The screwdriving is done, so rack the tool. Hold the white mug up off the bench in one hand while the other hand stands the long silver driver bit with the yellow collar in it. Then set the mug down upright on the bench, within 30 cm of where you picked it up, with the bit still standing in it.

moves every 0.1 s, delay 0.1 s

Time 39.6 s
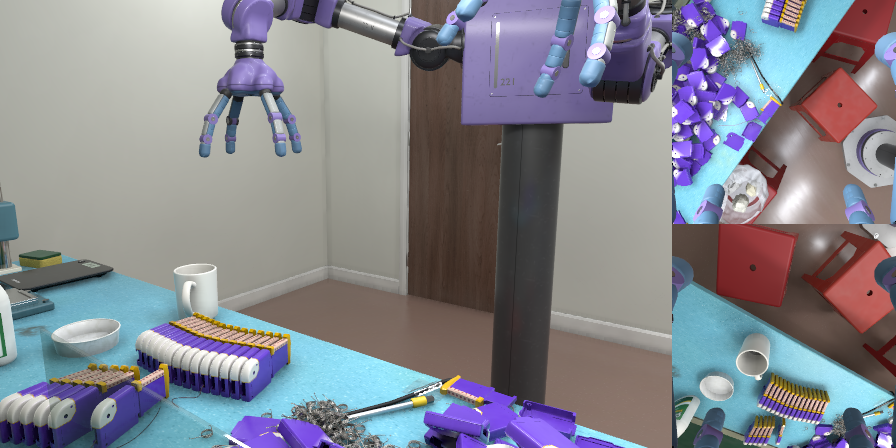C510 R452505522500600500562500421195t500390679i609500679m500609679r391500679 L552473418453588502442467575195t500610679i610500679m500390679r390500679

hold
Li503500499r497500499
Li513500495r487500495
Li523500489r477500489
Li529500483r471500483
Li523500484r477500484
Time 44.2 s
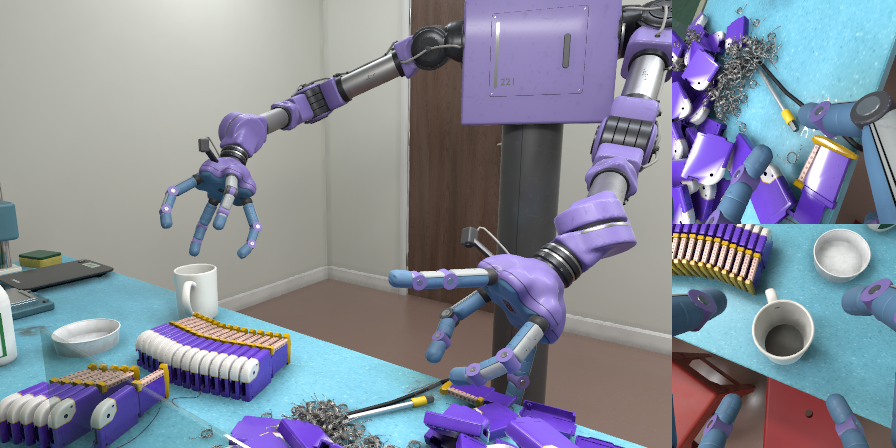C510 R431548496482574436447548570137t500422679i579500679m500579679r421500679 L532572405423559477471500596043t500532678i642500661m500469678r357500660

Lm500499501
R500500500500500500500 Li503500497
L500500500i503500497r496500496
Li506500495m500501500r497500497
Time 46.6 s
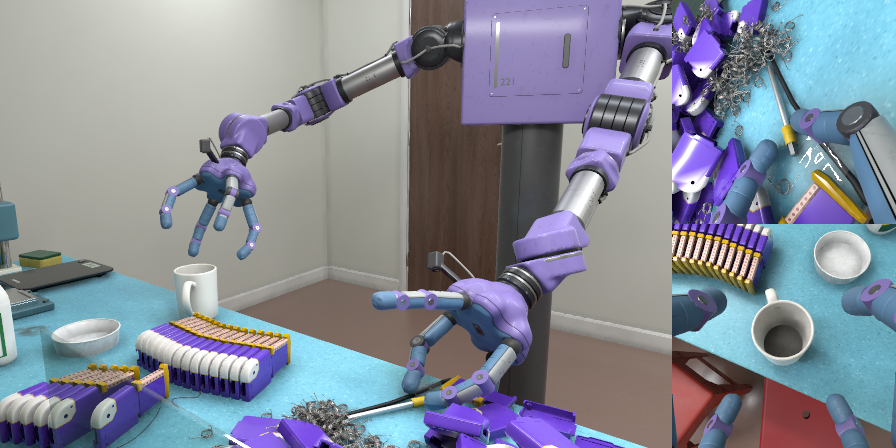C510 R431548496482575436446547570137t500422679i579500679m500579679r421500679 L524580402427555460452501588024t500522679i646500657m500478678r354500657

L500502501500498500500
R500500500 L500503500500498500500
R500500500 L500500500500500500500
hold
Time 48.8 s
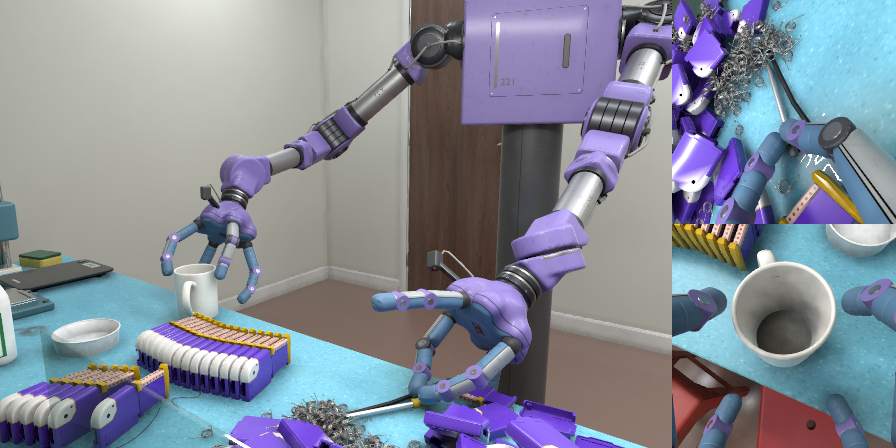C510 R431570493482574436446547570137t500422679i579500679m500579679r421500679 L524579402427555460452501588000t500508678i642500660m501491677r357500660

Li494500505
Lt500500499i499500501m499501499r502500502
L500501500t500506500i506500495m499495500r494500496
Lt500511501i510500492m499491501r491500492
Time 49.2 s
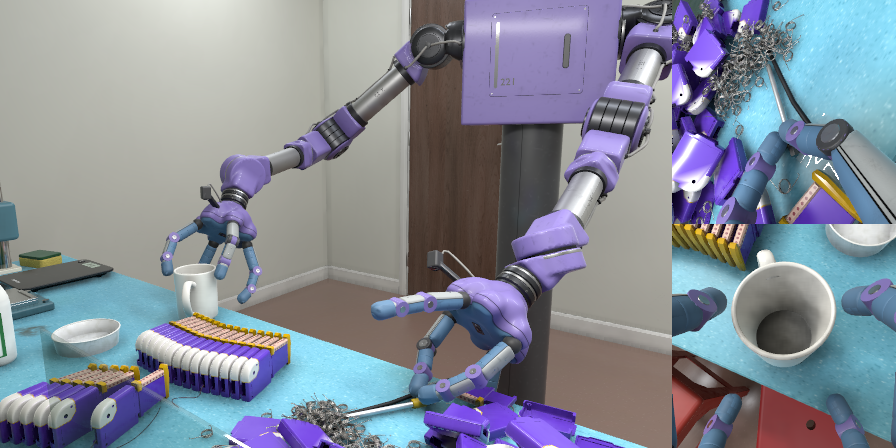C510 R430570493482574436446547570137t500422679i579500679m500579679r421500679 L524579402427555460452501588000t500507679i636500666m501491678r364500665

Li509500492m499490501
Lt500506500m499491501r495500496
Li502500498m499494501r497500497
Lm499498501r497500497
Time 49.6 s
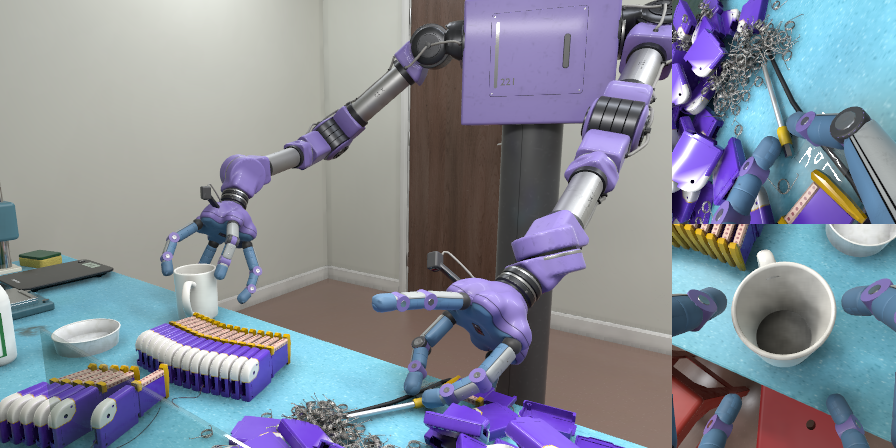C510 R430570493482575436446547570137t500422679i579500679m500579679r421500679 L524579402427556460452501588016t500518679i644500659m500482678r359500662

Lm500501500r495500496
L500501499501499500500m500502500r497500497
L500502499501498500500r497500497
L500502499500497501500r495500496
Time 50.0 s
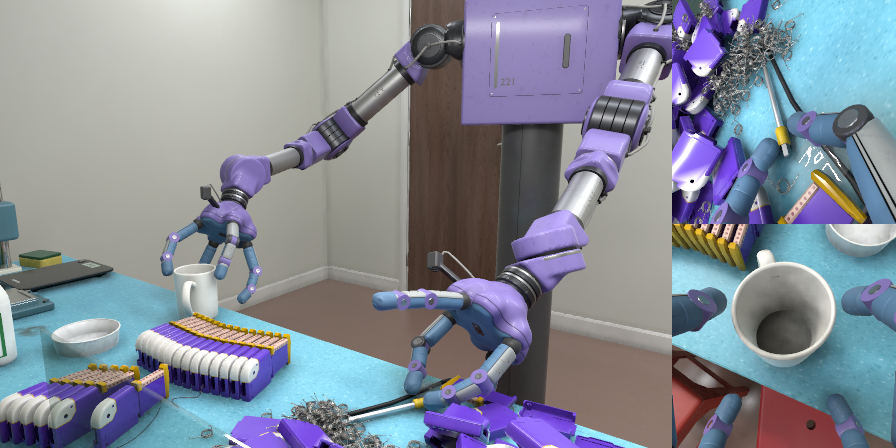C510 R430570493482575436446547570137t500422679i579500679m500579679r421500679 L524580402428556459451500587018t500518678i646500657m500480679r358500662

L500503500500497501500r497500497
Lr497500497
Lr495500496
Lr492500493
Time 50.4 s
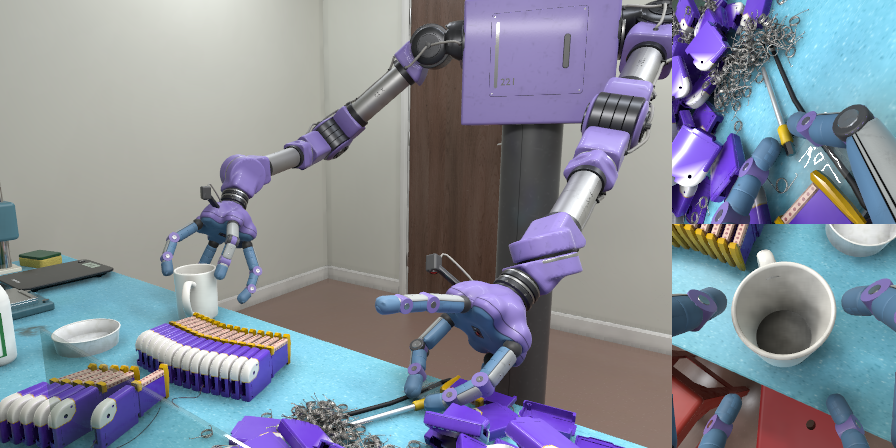C510 R430570493482575436446547570137t500422679i579500679m500579679r421500679 L524580401428555457448499586017t500518678i646500657m500481679r360500663

Lt500500501
Lt500496501m500505500r496500496
L500500500
L500500500500501499500t500495500m500506500
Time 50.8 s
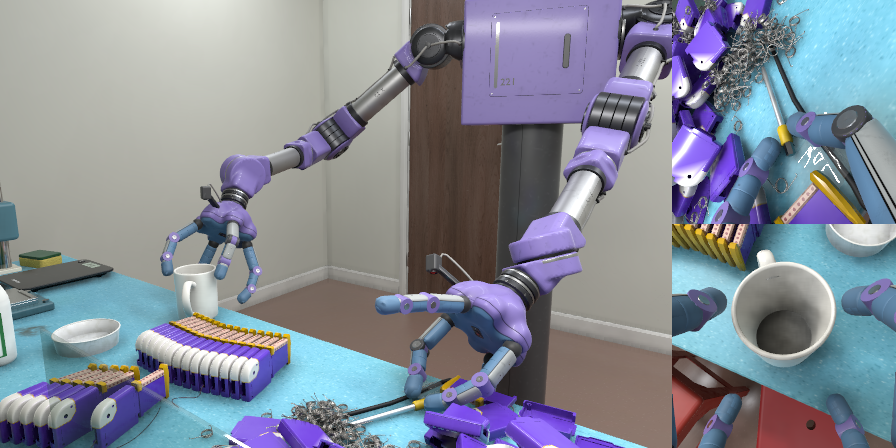C510 R430570493482575436446547570137t500422679i579500679m500579679r421500679 L524580401428555457448499586016t500517679i646500657m500482679r354500657

L499499500t500494499m500506499
Lt500497499m500502499
Lt500496497i498500502m500506496r502500502
Lt500495496i493500506m500510494r507500506
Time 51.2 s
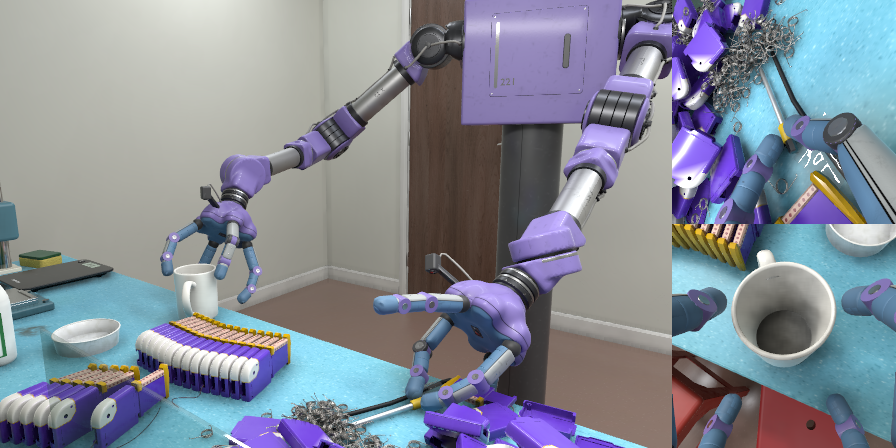C510 R430570493482575436446547570137t500422679i579500679m500579679r421500679 L524580401429556458449500586008t500513680i646500657m500486680r354500657

Li493500506r508500506
Lt500494497i492500506r508500506
L501500500i492500506r508500506
L502500500i492500506r508500505
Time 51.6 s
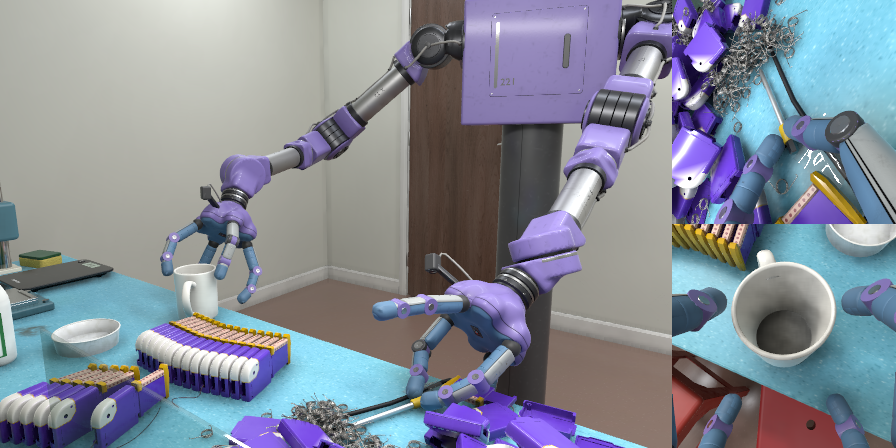C510 R430570493482575436446547570137t500422679i579500679m500579679r421500679 L524580401429556458449500586006t500513679i639500663m500487679r362500664

L504500500499501501500i492500505r508500505
L505500500499502501500i492500505r508500505
L506500501500503500500i492500505r508500505
L507500501500503500500i492500505r508500504
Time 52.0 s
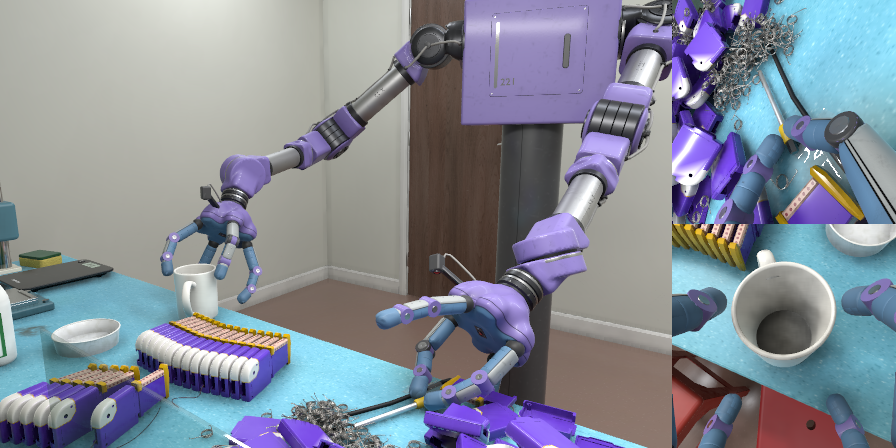C510 R431570493482574436446547570137t500422679i579500679m500579679r421500679 L525580401428555458450500587006t500513679i629500670m500487679r371500669

L507500501500503500500i491500505r508500504
L506500501500503500500r507500504
L504499500
L502500501500501500500i496500502r504500502
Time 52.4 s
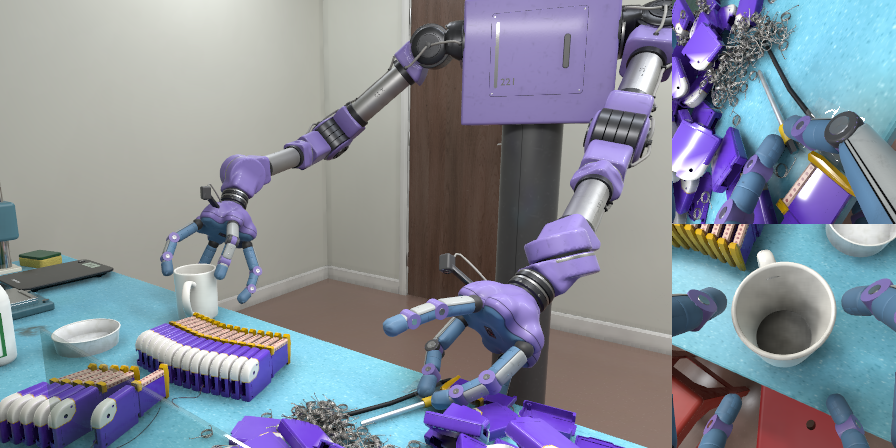C510 R430570493482574436446547570137t500422679i579500679m500579679r421500679 L528580402426555462454500589006t500513679i620500675m500487679r380500675

L501500500
hold
hold
Rt500504500i496500500m500496500r504500500 Lt500495498m500507497
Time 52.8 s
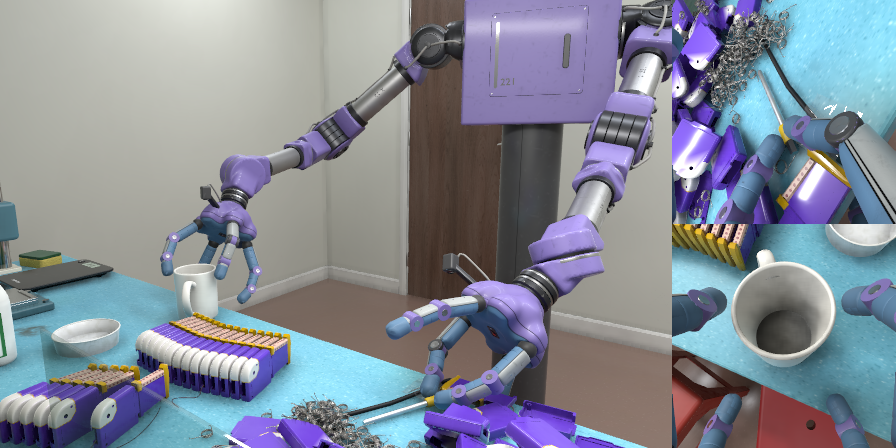C510 R430570493482575436446547570137t500422679i579500679m500579679r421500679 L529580402426555462455500589006t500513679i617500677m500487679r384500677

Ri494500500m500494500r506500500 Lt500498499m500502499
Ri496500500m500496500r504500500 Lt500501500i501500500m500499500
Rt500505500i493500500m500493500r507500500 Lt500503500m500497500
Rt500501500i500500501m500500501r500500501
Ri501500500m500501500r499500500 Li499500500
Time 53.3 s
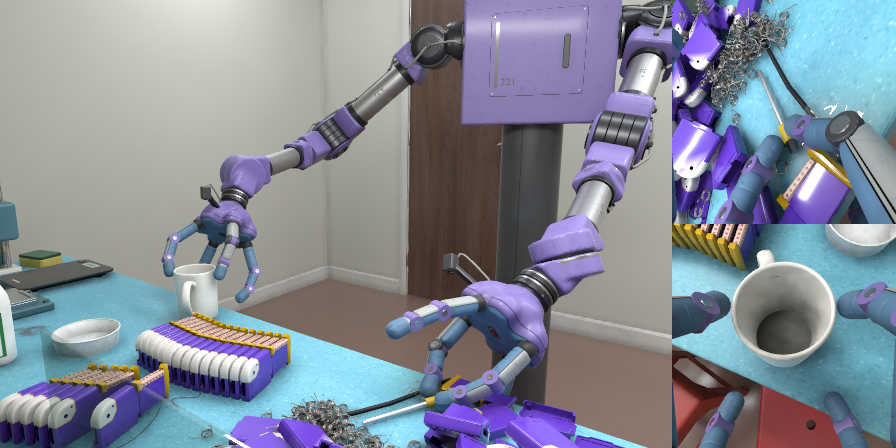C510 R430570493482575436446547570128t500426679i574500679m500574679r426500679 L529580402426555462455500589009t500514679i618500677m500485679r384500677

Rt500498500 Lt500501500i510500494r489500494
Li515500491r480500489
Rt500503500i496500500m500496500r504500500 L499500500i519500489
Rt500504500i494500500m500494500r506500500 L498500499i518500488r485500490
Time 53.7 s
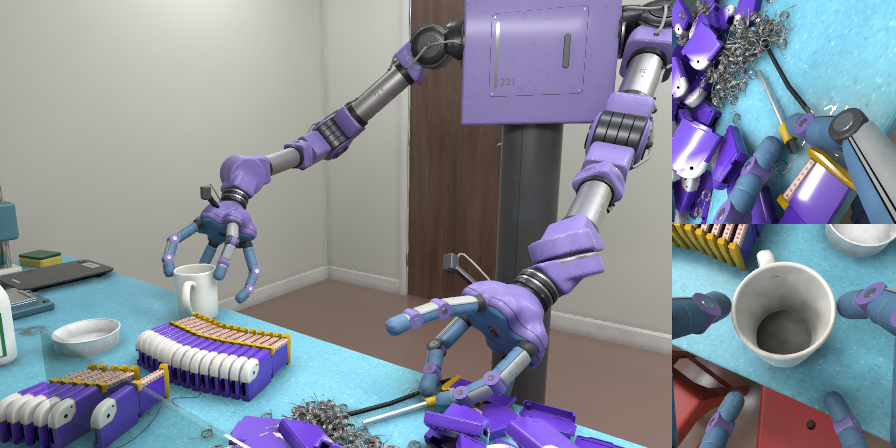C510 R430570493482575436446547570128t500426679i574500679m500574679r426500679 L528580402426555462455500589013t500516679i625500673m500484679r376500672

Rt500504500i496500500m500496500r504500500 L497500499500501501500i514500489r488500491
Rt500505500i495500500m500495500r505500500 L497502499i508500493r490500492
Rt500502500 L498502498i505500496r493500494
Rt500507499i489500499m500489499r511500499
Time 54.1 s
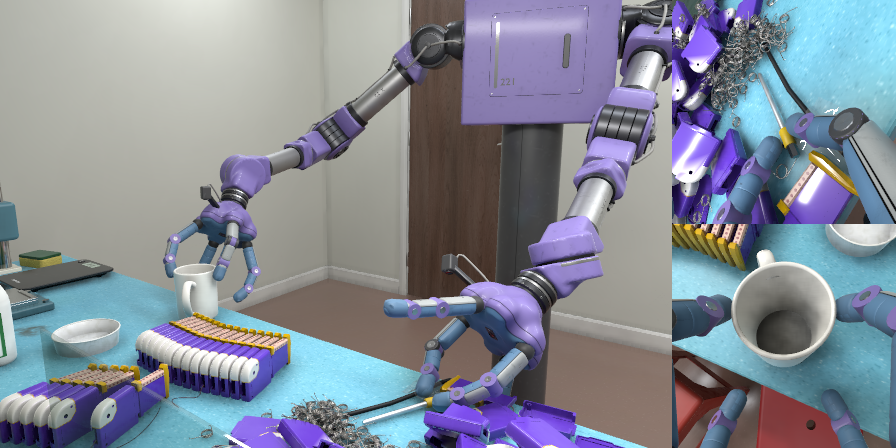C510 R431570493482575436446547570119t500430679i570500679m500570679r430500679 L527580402425554463456500590013t500516679i641500662m500484679r358500661

Rt500512498i482500497m500483497r517500497 Li505500496
Rt500513498i481500497m500482497r518500497 Lr499500499
Rt500512498i484498497m500489498r511500498
R500501501500500500500t500510499i486495498m500496500r504500500 Lt500494500m500506500r499500500
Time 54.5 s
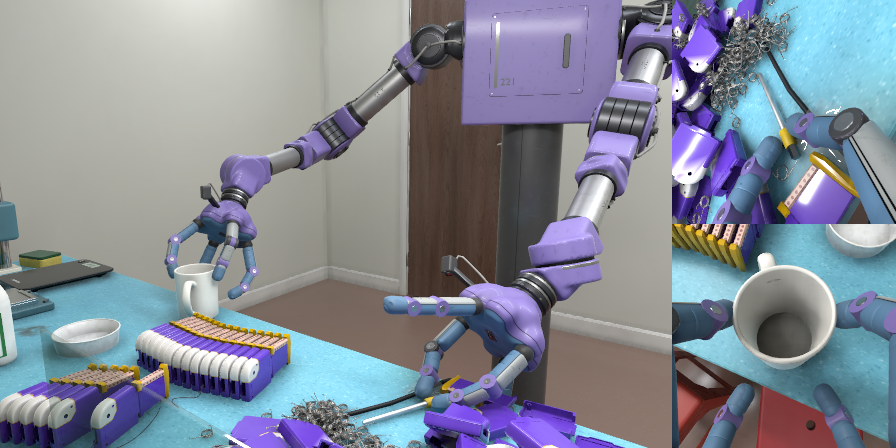C510 R431570493482574436446547570099t500436678i564503678m500554677r446500677 L527581401425555463456500590013t500516679i645500658m500484679r355500658

Rt500513498i481493497m500495499r505500499 L500500499
Rm500495499r505500499 L500501499501501499500t500494500
Lt500497497m500506496r502500501
Ri481492497 Lt500492494i499500501m500513491r504500503
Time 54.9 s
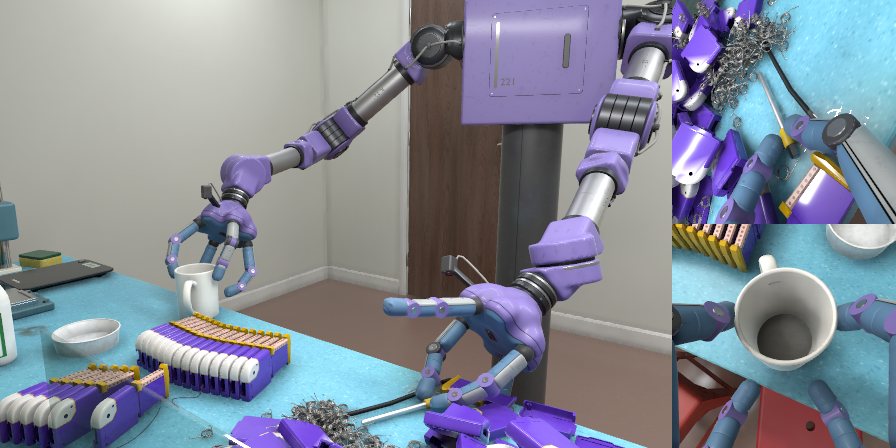C510 R431570493481574435446547570090t500437678i563504678m500547676r453500676 L527581401425555463456500590008t500513680i644500659m500485681r353500657

Ri481491497 L500501501500500500500t500488491i494500505m500519487r507500506
Lt500487492i491500507r508500506
Li491500507r508500506
Li492500506r508500506
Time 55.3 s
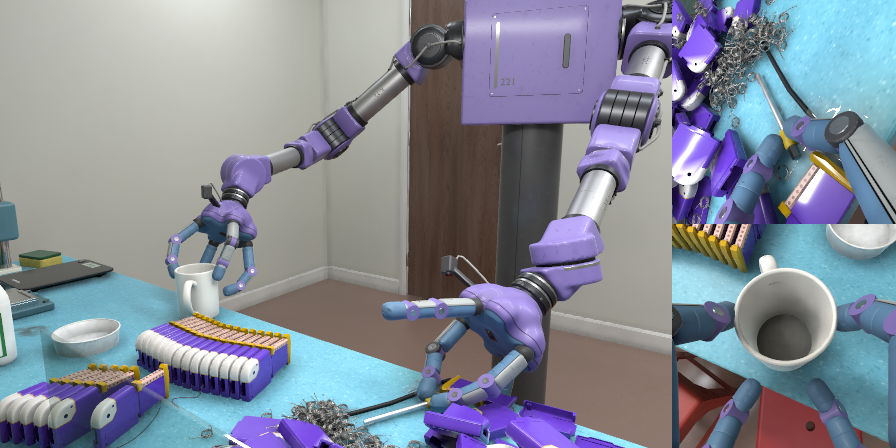C510 R431570493481574435446547570088t500437678i563504678m500545675r455500675 L527581401425555464456500590006t500512678i639500663m500487679r360500662

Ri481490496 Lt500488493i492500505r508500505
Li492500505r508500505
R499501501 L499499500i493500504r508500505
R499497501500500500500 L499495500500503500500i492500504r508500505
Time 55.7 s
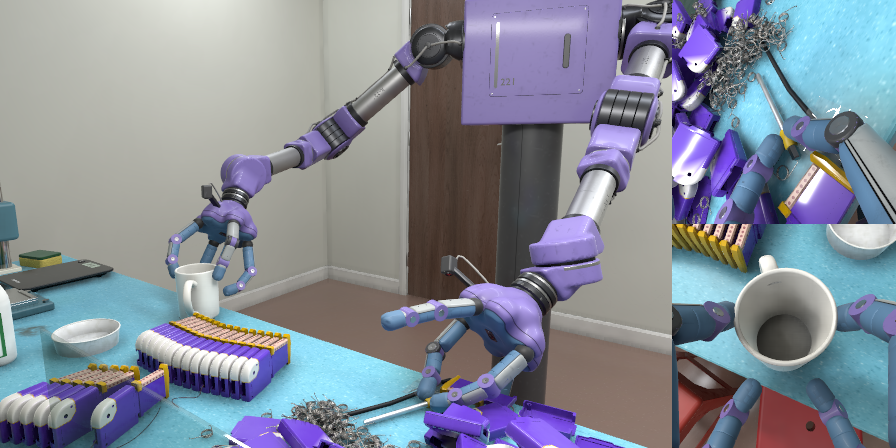C510 R431570493482574435446547570088t500437678i563504678m500545675r455500675 L527581401425555464456500590006t500512679i629500670m500487679r370500669

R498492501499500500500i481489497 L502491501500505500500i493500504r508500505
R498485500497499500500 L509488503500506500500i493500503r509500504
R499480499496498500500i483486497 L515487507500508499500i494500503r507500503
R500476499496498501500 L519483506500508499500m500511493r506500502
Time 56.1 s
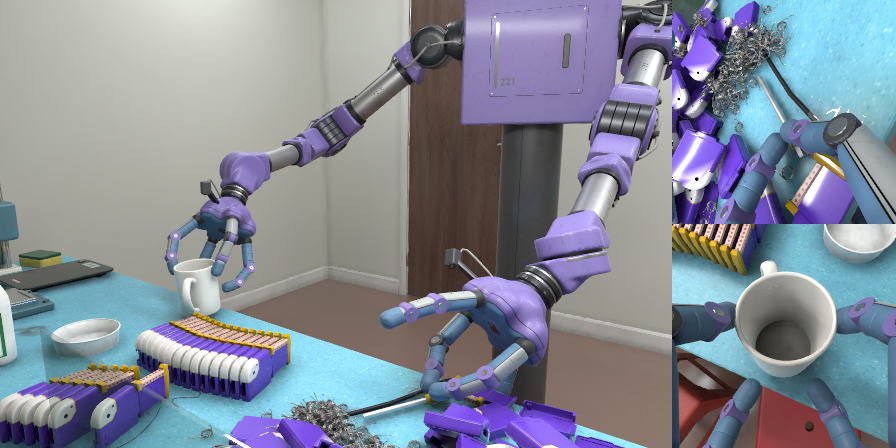C510 R430567493482573434446548568088t500438678i561506678m500545675r455500675 L528578402423556468462500592000t500508676i621500675m500493675r379500675

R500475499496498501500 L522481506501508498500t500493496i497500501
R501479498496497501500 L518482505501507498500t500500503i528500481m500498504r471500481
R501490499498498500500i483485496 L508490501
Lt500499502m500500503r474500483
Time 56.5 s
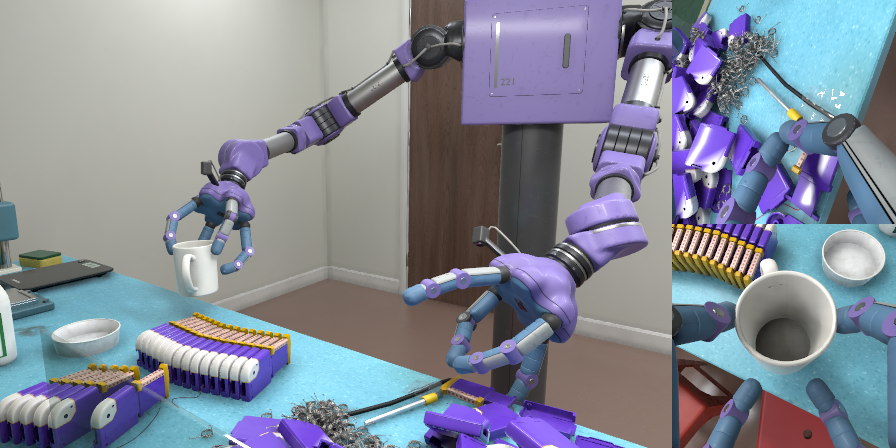C510 R430557493483569430443551564088t500438678i561506679m500545675r455500675 L537570405422558477472500596000t500508677i621500674m500492676r380500674

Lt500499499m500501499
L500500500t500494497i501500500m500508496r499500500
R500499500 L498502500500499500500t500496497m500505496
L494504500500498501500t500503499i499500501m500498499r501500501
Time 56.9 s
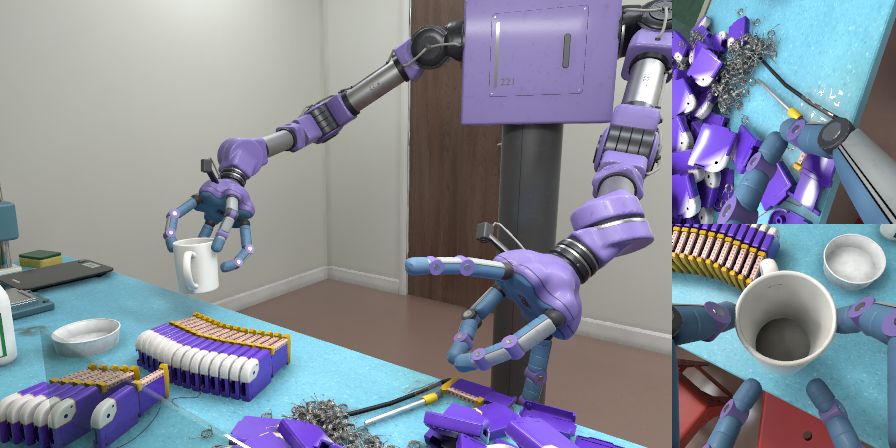C510 R430557493484569430442551564088t500438678i561506679m500545675r455500675 L537570405422558478473500596000t500508679i646500658m500491678r354500657

L490506500500498501500t500509500i500500499m500492500
L489507500499497501500t500510501m500491501r498500498
L489507500499497501500t500507501
L489507500500496501500i503500497
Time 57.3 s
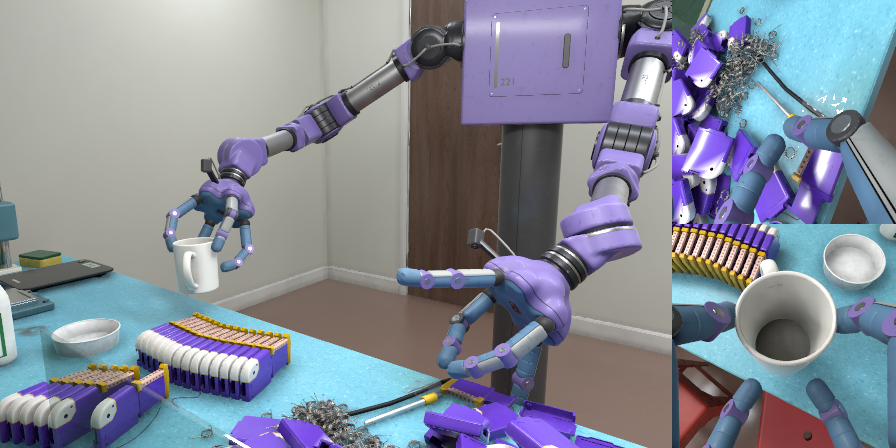C510 R430557493484569430442551564088t500438678i561506679m500545675r455500675 L533572405422557476470500595009t500515678i641500662m500486678r356500659

L489507499500496501500i503500497r497500497
L490508499499496501500i503500497r497500497
L491508497499496501500i503500498
L492509497500495501500
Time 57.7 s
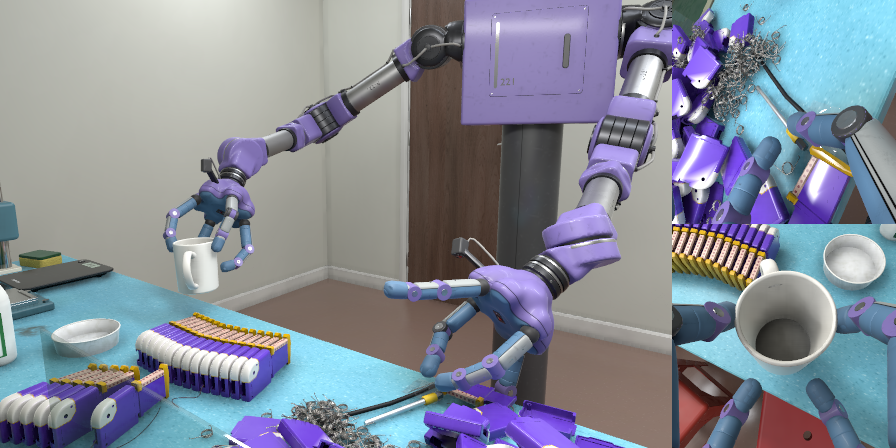C510 R430557493484569430442551564088t500438678i561506679m500545675r455500675 L529575404422556471465500594015t500518679i639500664m500483679r356500660

L494508498500496500500i505500496
L497508500500496500500i505500495
L499505499500497500500i504500496
L500504500
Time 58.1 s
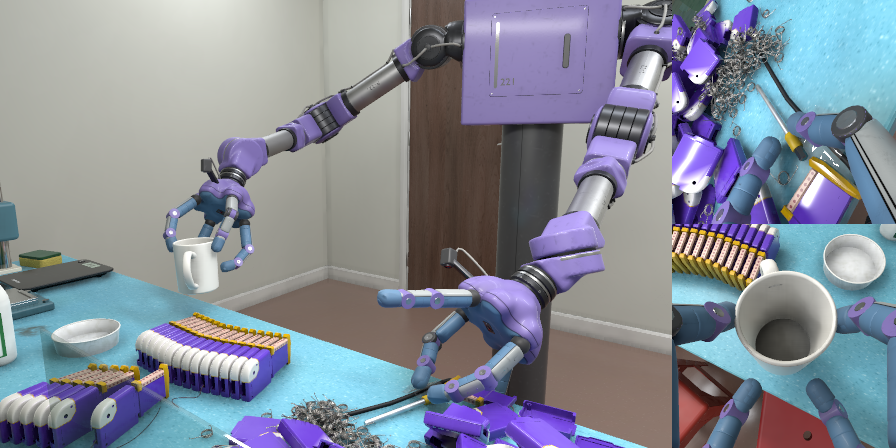C510 R430557493484569430442551564088t500438678i561506679m500545675r455500675 L526579403424555466459500591015t500518679i644500660m500483679r357500660

L500500498500499500500i503500497
L501500496500498500500i503500497
L501500495500498500500
L502500495500498500500i503500497
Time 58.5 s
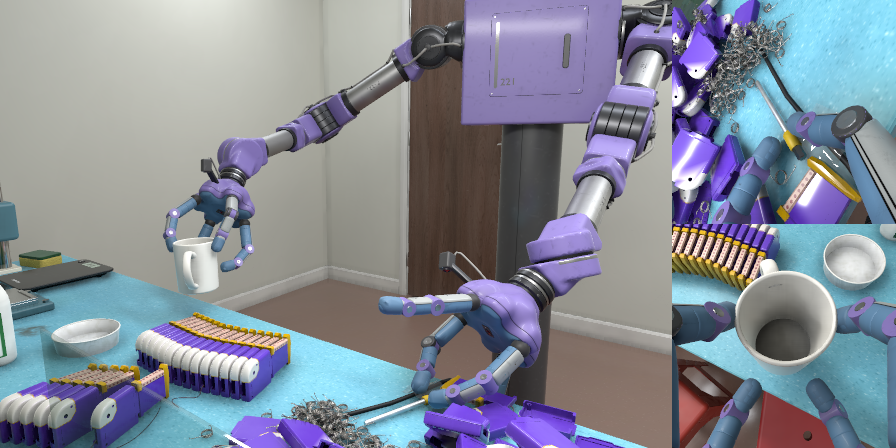C510 R430557493484569430442551564088t500438678i561506679m500545675r455500675 L526580402425555464457500590015t500518679i641500662m500483679r357500660

L502501496i503500497
Li503500497
Li506500494
L499501502
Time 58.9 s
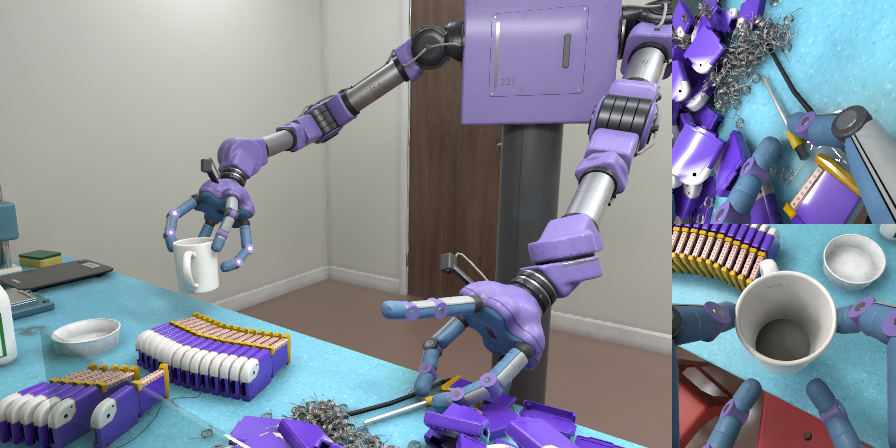C510 R430557493484569430442551564088t500438678i561506679m500545675r455500675 L527580400425555463455500590015t500518679i639500664m500483679r357500660

L499501502
hold
L500500501
hold
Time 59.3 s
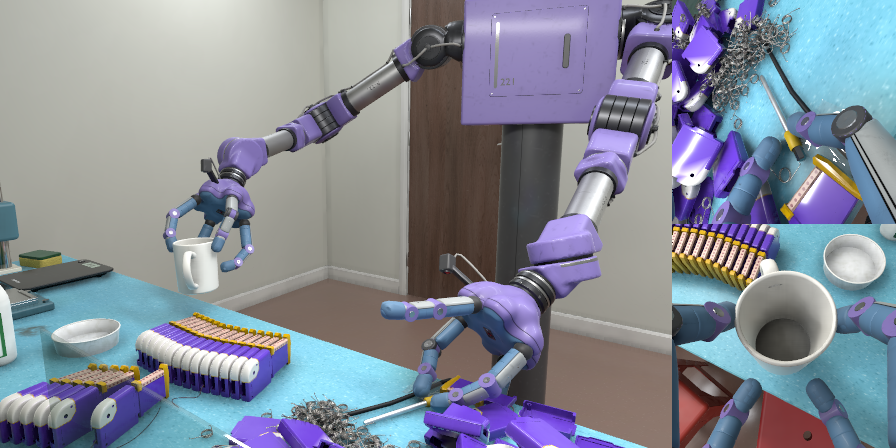C510 R430557493484569430442551564088t500438678i561506679m500545675r455500675 L527580401425555463455500590015t500518679i640500663m500483679r357500660

hold
hold
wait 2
L500501500500499500500
hold
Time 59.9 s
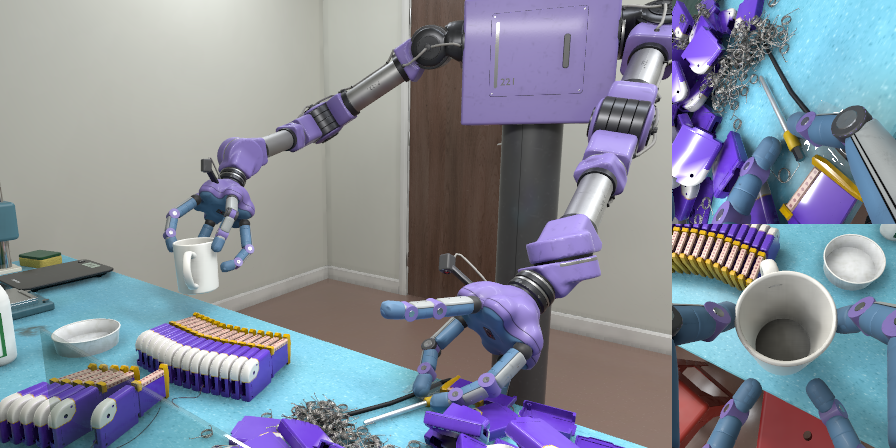C510 R430557493484569430442551564088t500438678i561506679m500545675r455500675 L527580401425555463455500590015t500518679i640500663m500483679r357500660

L501502501
hold
L500502500
L500502500499499499500
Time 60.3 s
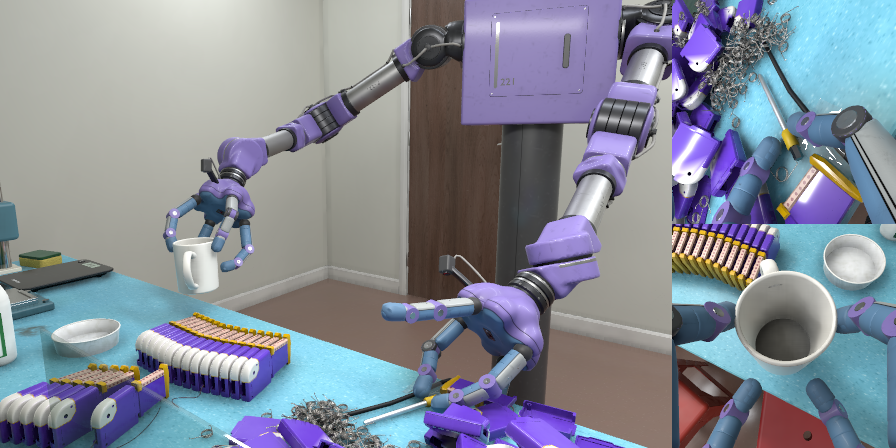C510 R430557493484569430442551564088t500438678i561506679m500545675r455500675 L527581401425555462455500589015t500518679i640500663m500483679r357500660

hold
L500502502500499500500
L500502500
L500502501500499500500
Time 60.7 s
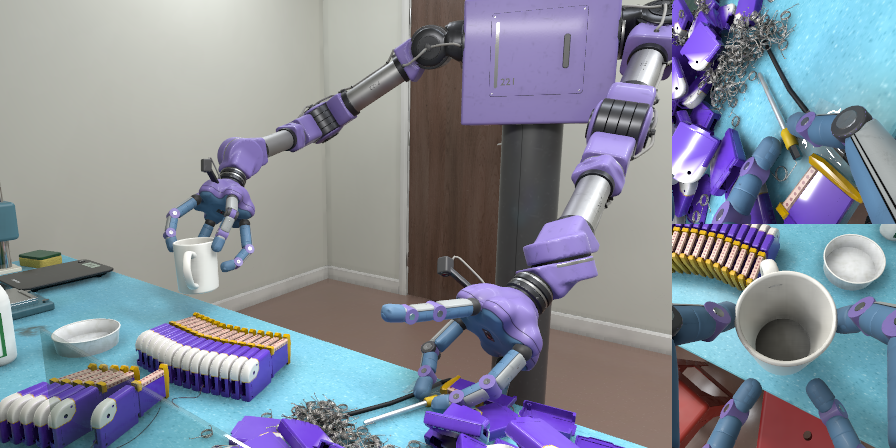C510 R430557493484569430442551564088t500438678i561506679m500545675r455500675 L527581401426555461454501589015t500517679i640500663m500483679r357500660

L500503501
L500503501500499500500
L500500500500500500500t500502501
hold
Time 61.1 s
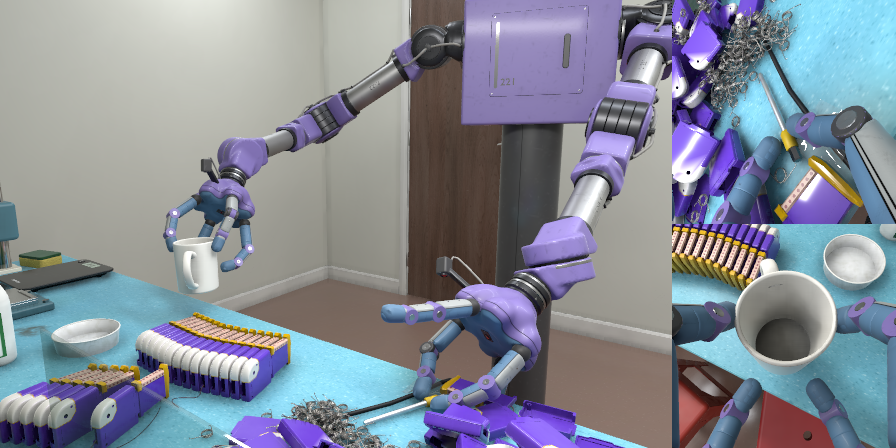C510 R430557493484569430442551564088t500438678i561506679m500545675r455500675 L527581401426555460453500588014t500517678i640500663m500483679r357500660

hold
hold
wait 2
L501501500
L501502501t500495500m500505500r497500498
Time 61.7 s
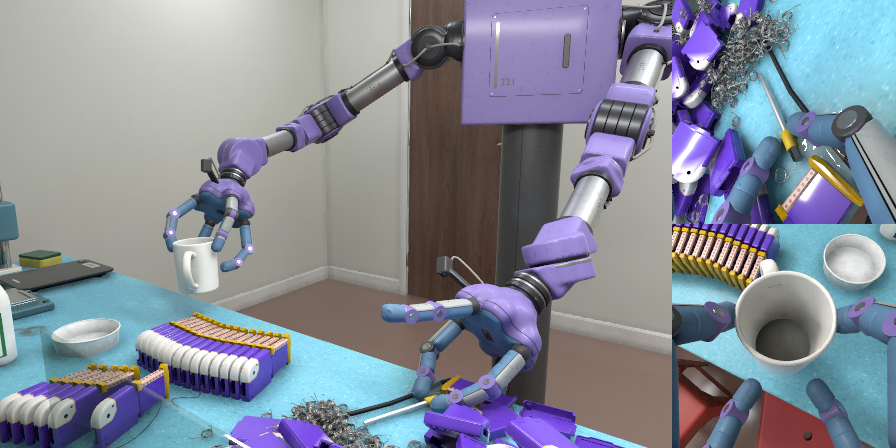C510 R430557493484569430442551564088t500438678i561506679m500545675r455500675 L527581401426555460453500588015t500518679i640500663m500483679r357500660

hold
Ri484485496 L501502501501501500500t500495500m500505500
Lt500494500m500506500
Lt500496498i505500495m500505497r500500501
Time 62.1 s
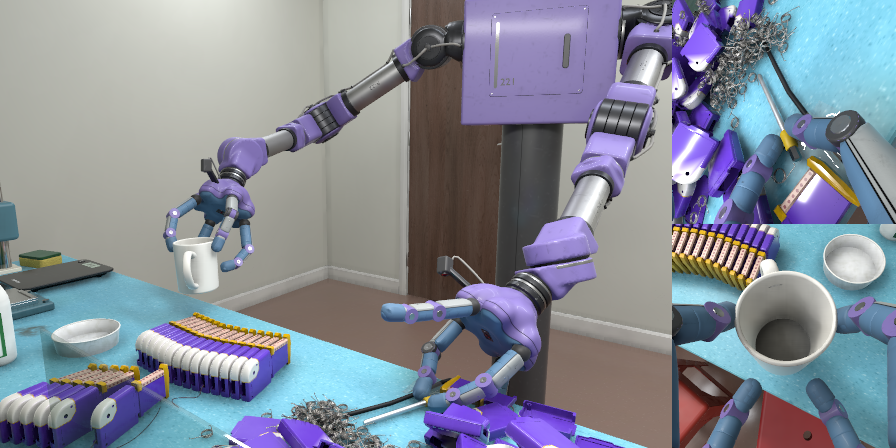C510 R430557493484569430442551564088t500438678i561506679m500545675r455500675 L527581402426555461454499589009t500515680i640500663m500486680r355500658

Lt500493495i502500498m499510493r506500505
Lt500490493i498500502m499515490r507500506
Li495500504m500513492r510500508
Li494500504m500513493r507500505
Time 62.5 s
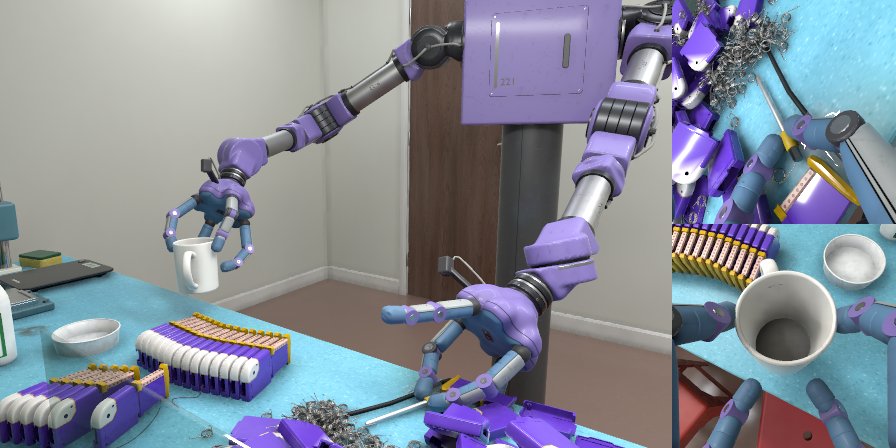C510 R430557493484569430442551564088t500438678i562506679m500545675r455500675 L527581402426555462454499589006t500514679i638500665m500488678r363500665

Li494500504r505500503
Li494500504r502500501
Li492500505r499500499
hold
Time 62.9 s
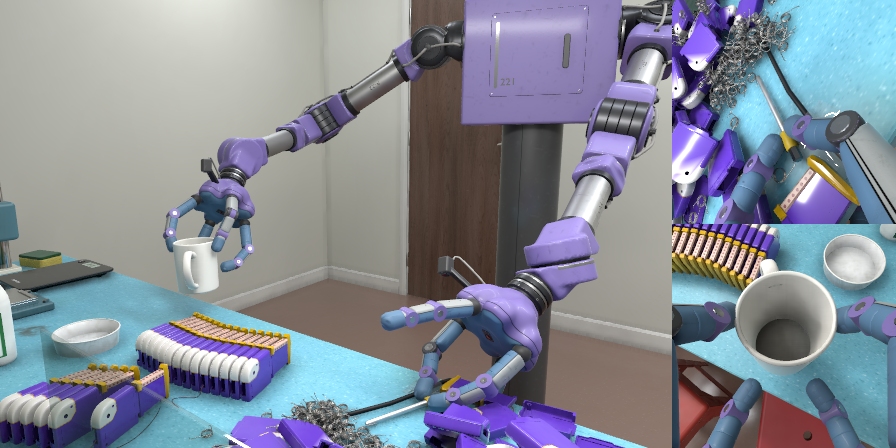C510 R430557493484569430442551564088t500438678i562506679m500545675r455500675 L527581402426555462454499589006t500514679i631500670m500488679r375500673

R500499500
R500497500 L501500499499500499500i496500502r495500497
R501494499499499500500 L501499499499501499500
R501491499498499501500 L501497500499502500500i496500502
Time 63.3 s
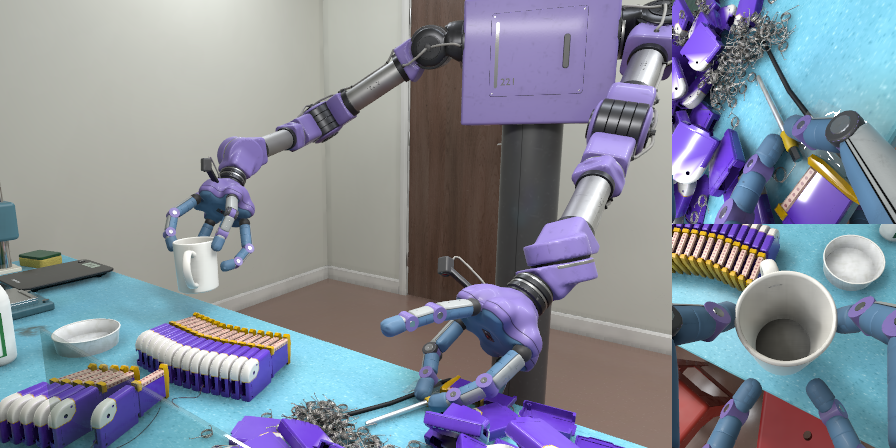C510 R430556493484569429442552563088t500438678i562506679m500545675r455500675 L527581402426555461454500589006t500513679i624500674m500487679r375500673

R501490499498499501500 L501495500499503500500t500493496i496500502m500509495
R502490498498498500500 L502493501500504500500t500496498i498500501m500506497r498500499
R502490497498498500500 L505491501500506499500i500500499r497500498
R503489497498498501500 L510489503501507499500i503500498m500506497r496500497
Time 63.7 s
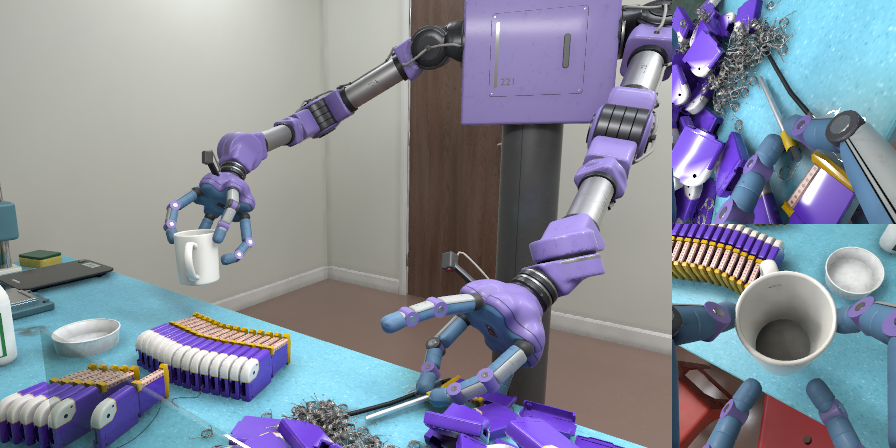C510 R431552492485567427441553561088t500438678i562506679m500545675r455500675 L527579402424555465458501591007t500514679i620500675m500487679r371500671

R504490497498498501500 L514487504501507499500t500495497i504500497
R505491496498498500500 L517486504501507499500i504500498r496500497
R505492496499498500500 L518485505500507498500t500493497i501500500m500508496r497500498
R506493495499497500500 L517482505500507498500t500493496i497500502m500510495r498500499
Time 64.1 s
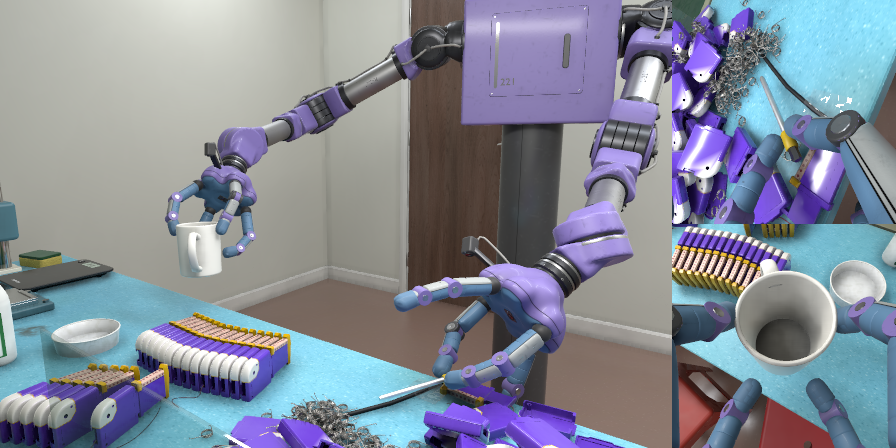C510 R433548490487566426439554558088t500438678i561506679m500545675r455500675 L534574404422557473468501595007t500514679i624500673m500487679r370500670

R507493495498497500500 L516480503501507497500t500492496i494500503m500511494r500500499
R507494494498497500500 L514478500501506496500t500491495m500513493r502500501
R507495494499497500500 L511477499501506496500i495500502m500514492r503500502
R508496494499496501500 L507476498502505496500t500491495r507500504
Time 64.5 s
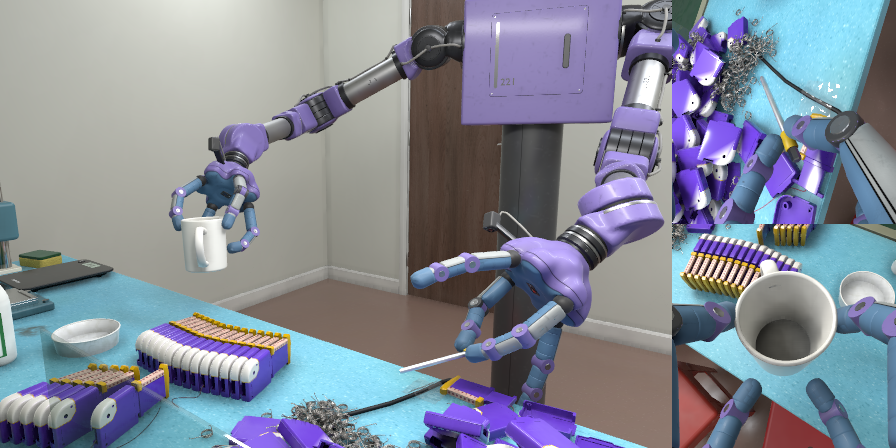C510 R436546488490565424436554555088t500438678i561506679m500545675r455500675 L540565405423561481477502597006t500513679i619500675m500487679r370500670

R508495494499496501500 L505474497502504496500i497500501r506500504
R508495495499497500500 L504473496501504495500r504500502
R508496494499497500500 L504475496501504495500t500493497m500509495r503500502
R508496494499497500500 L503478496501503496500t500492496m500511494r502500501
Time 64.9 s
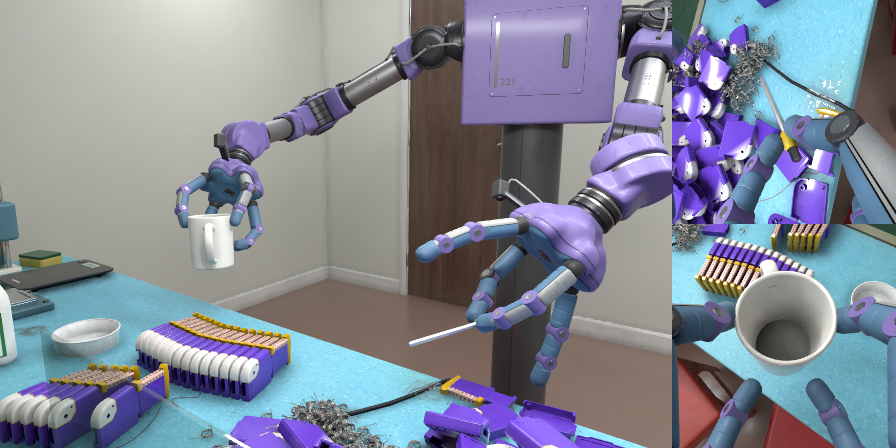C510 R439544486494564423433554551088t500438678i561506679m500545675r455500675 L543554404427567486483501599006t500513679i616500677m500487679r376500674

R507496495499497500500 L503480497501503496500t500495497i501500500m500507496
R506496496499497500500 L502484498501503497500i505500498m500506497r498500498
R505497496 L502488498501502498500i506500497m500507496
R503498497499499500500i485485497 L502495499i506500497m500507497
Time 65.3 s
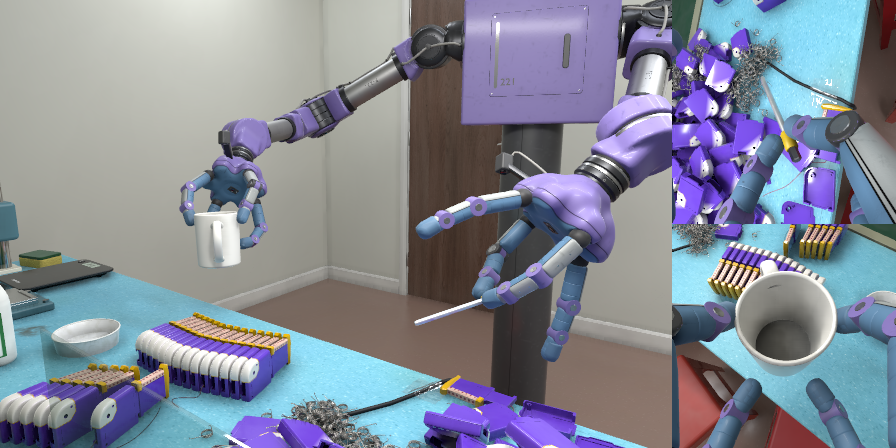C510 R442543483497563423431554547088t500438678i561506679m500545675r455500675 L544547403430571490487501599007t500514679i618500676m500487679r377500674

Lt500495498i505500497r499500499
Li504500498
Lm500507496r499500500
L500499500499501500500
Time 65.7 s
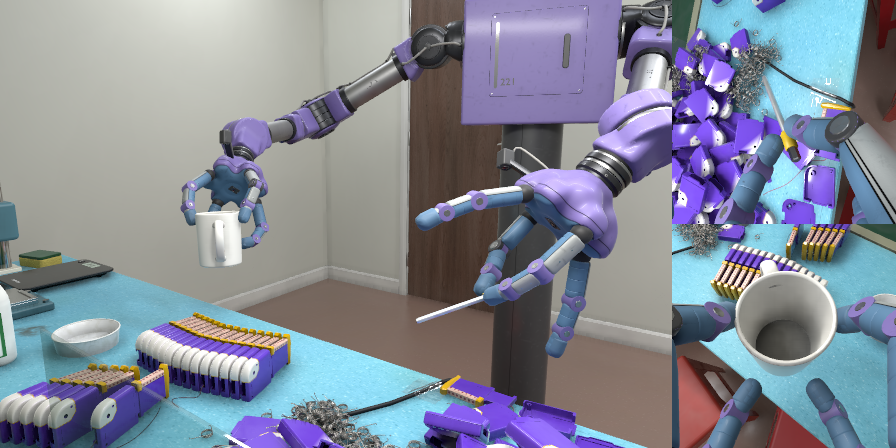C510 R443542483497563422431555547088t500438678i562506679m500545675r455500675 L545546403430571491487500599007t500514679i624500673m500487680r375500673

R503499498 L498496499497503499500
R506499496500498500500 L497492497494505499500
R510499493500497500500 L496487494491509498500
R512499490499496500500 L495484493488513497500t500495497i501500500m500508496r499500499
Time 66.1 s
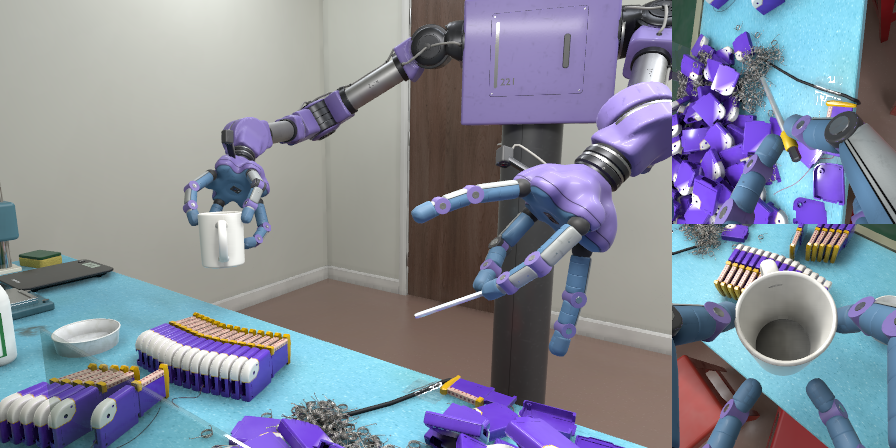C510 R445542482499563423430554546088t500438678i562506679m500545675r455500675 L544544402431571490493507600007t500514679i625500672m500487679r374500672

R515499488499496500500 L493479492484517497500t500494496i499500501m501509495r501500500
R517499487500495500500 L492477493482519496500t500493496i495500502m501510494r502500501
R521499485500494500500 L492476493482519496500i494500503m501512493r505500503
R523498482500493500500 L492477493482520496500t500492496i494500503m500513493r506500503
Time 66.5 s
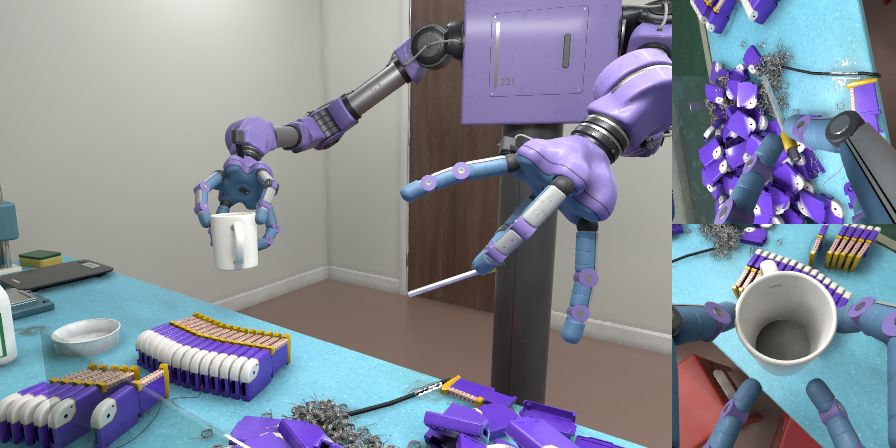C510 R452542477504563423427554541088t500438678i562506679m500545675r455500675 L541535399432573491519530594007t500513679i622500674m500487679r375500673

R525498481500493500500 L493478494482520496500t500491495i495500502m500514492
R525499479500493500500 L493478495482520495500i496500502r504500502
R526500479500492500500 L493480496482520495500r504500502
R527499478500492500500 L493480496482521496500
